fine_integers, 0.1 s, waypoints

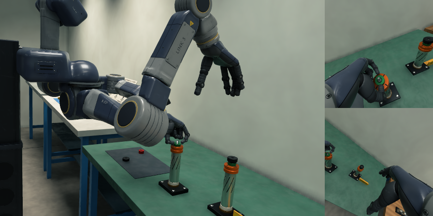R 375 -460 462, 0 0 -100, 100 0 0, 96, tips 15 -12 123, 21 106 124, 4 106 125, -13 107 122, -28 104 102. L 508 -140 190, 0 -37 -93, -100 0 0, 21, tips 17 -20 108, 20 -66 110, 6 -45 63, -10 -43 56, -22 -42 51. Base. Camera -161 -1034 549, 53 83 -19, 85 -53 8
37474,-46001,46222,-22188,-22195,7,9600,1496,-1194,12310,2111,10563,12425,395,10617,12530,-1254,10667,12163,-2815,10435,10223,50785,-14022,19050,20152,-20125,3921,2068,1658,-1991,10814,1952,-6646,10978,649,-4471,6267,-1036,-4315,5564,-2192,-4160,5095,0,0,0

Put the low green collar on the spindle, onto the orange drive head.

37406,-45973,46261,-22203,-22208,1,9600,1493,-1192,12310,2112,10562,12425,394,10616,12531,-1256,10666,12164,-2816,10434,10224,50692,-13780,20972,20104,-20067,3918,3206,1558,-1391,10814,1652,-7746,10778,649,-4271,6967,-1036,-4115,5964,-2192,-4060,5495,-1,-1,-2
